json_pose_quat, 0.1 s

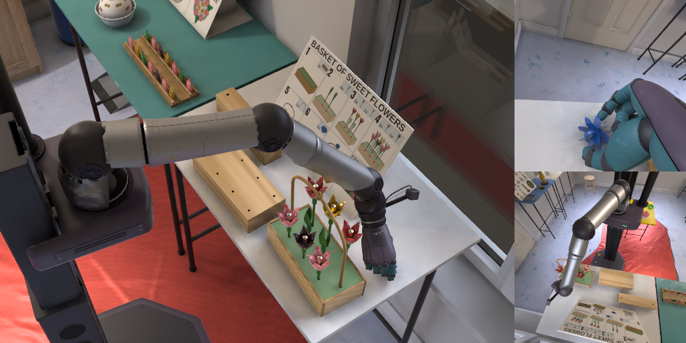R 657 -250 826, 19 -7 -98, -33 -94 0, 24, tips 15 19 124, 15 73 125, 7 44 71, -10 40 63, -21 40 57. Base. Camera 10 -904 2284, 26 57 -78, 91 -41 0
{"arm": {"position": [0.657, -0.250, 0.826], "rotation": [0.017, 0.980, -0.168, 0.102], "gripper": 0.024, "thumb": [0.015, 0.019, 0.124], "index": [0.015, 0.073, 0.125], "middle": [0.007, 0.044, 0.071], "ring": [-0.010, 0.040, 0.063], "little": [-0.021, 0.040, 0.057]}, "base": [0.000, 0.000, 0.000]}

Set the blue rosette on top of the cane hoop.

{"arm": {"position": [0.658, -0.248, 0.854], "gripper": 0.010, "thumb": [0.015, 0.023, 0.124], "index": [0.015, 0.069, 0.125], "little": [-0.022, 0.040, 0.057]}}
